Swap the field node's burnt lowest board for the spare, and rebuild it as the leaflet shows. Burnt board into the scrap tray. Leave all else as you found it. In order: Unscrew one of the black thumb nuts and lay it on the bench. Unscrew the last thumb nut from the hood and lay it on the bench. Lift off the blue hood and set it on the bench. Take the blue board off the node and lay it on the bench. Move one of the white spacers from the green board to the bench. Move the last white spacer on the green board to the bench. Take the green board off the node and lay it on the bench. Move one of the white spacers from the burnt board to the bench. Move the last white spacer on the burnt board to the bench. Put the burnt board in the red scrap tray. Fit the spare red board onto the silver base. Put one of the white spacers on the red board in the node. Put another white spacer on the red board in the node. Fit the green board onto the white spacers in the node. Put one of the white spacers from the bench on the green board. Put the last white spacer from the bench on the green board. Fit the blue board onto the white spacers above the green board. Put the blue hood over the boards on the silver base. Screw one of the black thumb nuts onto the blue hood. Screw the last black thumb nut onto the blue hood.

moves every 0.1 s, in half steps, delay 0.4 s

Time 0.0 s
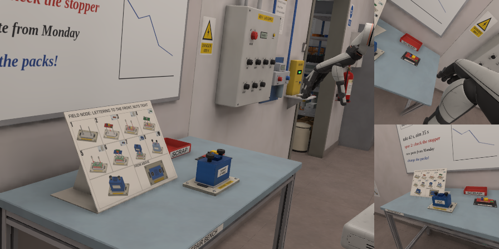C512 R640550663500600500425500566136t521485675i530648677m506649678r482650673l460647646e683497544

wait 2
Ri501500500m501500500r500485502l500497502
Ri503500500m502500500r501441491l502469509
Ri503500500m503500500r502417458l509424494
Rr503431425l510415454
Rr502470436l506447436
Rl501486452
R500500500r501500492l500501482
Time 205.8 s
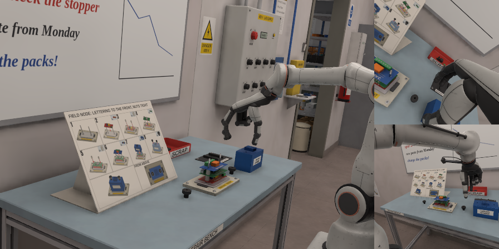C512 R563595650500600500414501552093t521509677i534623678m509624678r486557594l469555584e647526549

R522522529
R510516510
hold
hold
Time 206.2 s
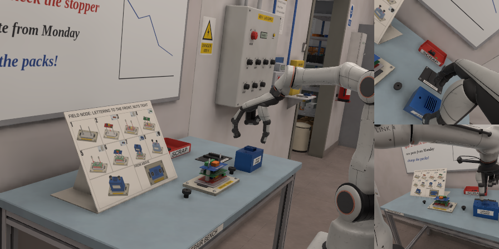C512 R574597665500600500414500552093t521509677i534623678m509624678r486557594l469555584e643526556

R499498498500500500500
hold
R500502500
R502516499
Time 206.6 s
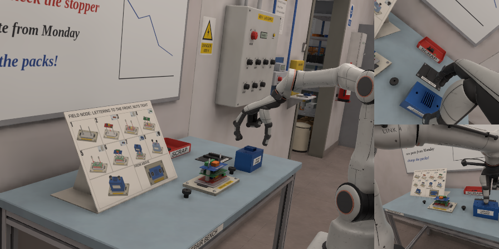C512 R575599666500600500415500552093t521509677i534623678m509624678r486557594l469555584e643526557

R501532497500502500500
R501536497
R502530499
R502528499
R502528499
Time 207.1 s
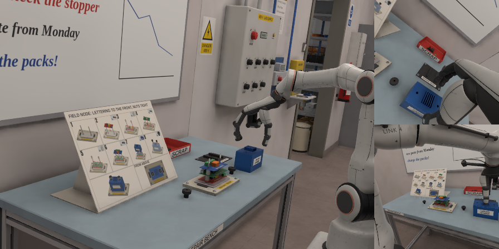C512 R575601666500600500415500552093t521509677i534623678m509624678r486557594l469555584e643526558

R502526499
R502524499
R500514500
hold
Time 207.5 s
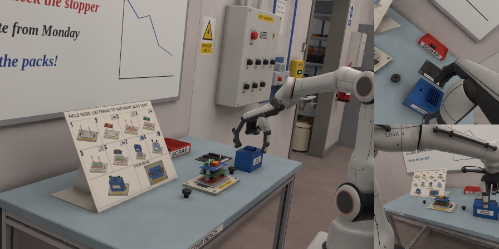C512 R575609666501600500415501553093t521509677i534623678m509624678r486557594l469555584e642526559

R501498497
hold
hold
hold
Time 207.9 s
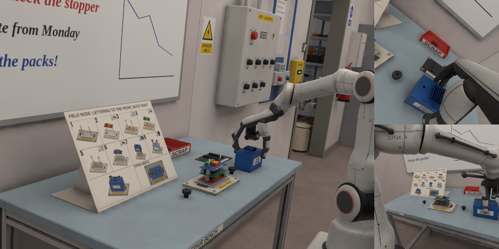C512 R575613666500600500415501553093t521509677i534623678m509624678r486557594l469555584e642526559

hold
R499498498
hold
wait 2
Rt500505500i500495500m500495500
